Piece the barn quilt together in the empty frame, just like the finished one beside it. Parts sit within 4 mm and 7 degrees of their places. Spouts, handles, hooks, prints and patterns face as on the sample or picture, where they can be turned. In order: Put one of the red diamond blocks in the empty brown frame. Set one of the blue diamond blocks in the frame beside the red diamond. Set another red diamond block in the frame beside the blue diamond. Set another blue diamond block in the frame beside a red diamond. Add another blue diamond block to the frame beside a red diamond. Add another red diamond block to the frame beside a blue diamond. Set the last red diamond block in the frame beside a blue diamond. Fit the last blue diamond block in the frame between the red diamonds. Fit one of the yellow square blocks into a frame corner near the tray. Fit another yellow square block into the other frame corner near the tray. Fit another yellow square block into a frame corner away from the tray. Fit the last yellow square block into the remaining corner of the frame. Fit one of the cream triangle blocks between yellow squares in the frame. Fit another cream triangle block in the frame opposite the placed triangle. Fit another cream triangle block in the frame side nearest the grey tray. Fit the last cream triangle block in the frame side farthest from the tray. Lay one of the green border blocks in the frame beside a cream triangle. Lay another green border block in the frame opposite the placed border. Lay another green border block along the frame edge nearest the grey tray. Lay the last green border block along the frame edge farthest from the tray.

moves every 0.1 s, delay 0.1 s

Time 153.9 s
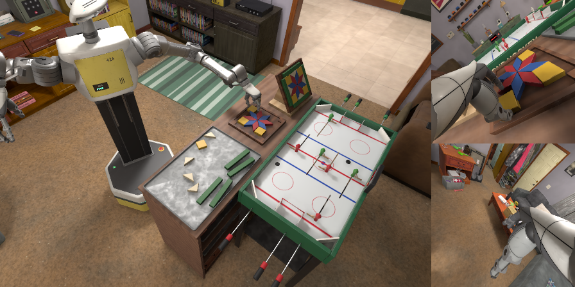C550 R317672416500600500505500400104t509490633i525612635m507613635r489613631e231635457 L559770549514598488424518563035t513485634i516414636m507453579r489457570e463721623

L506500494
L505500496
hold
L501499499
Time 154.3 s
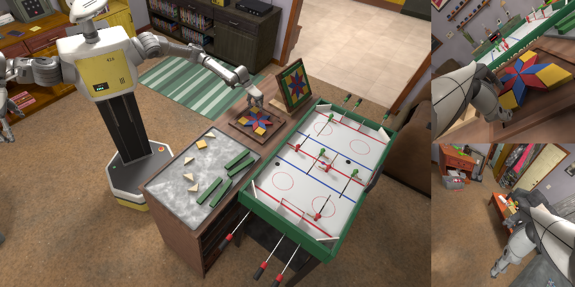C550 R317672416500600500505500400104t509490633i525612635m507613635r489613631e231635457 L561770547514598488424518563035t513485634i516414636m507453580r489457571e465722621

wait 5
L499500501
Lt500499501
hold
hold
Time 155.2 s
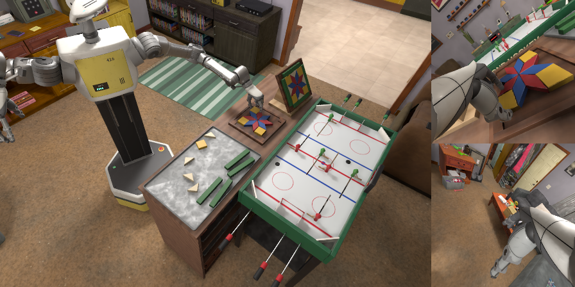C550 R317672416500600500505500400104t509490633i525612635m507613635r489613631e231635457 L561770547514598488424518563034t513484634i516414636m507453580r489457571e465722620

L499498501t500499500
L498496502
L496489500501501500500
L494480496501502501500t500501500
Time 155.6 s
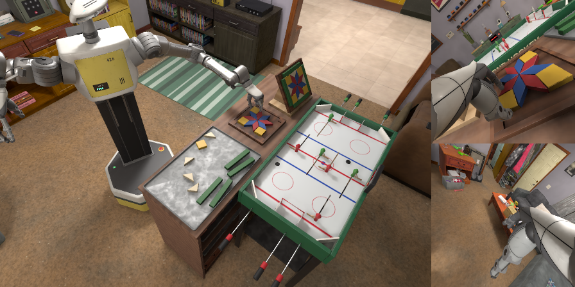C550 R317672416500600500505500400104t509490633i525612635m507613635r489613631e231635457 L561768547514598489424518563033t513483635i516414636m507453580r489457571e465720621

L488470489502504502500
L481464482503506503500
L474463475504508505500
L469465470505509506500
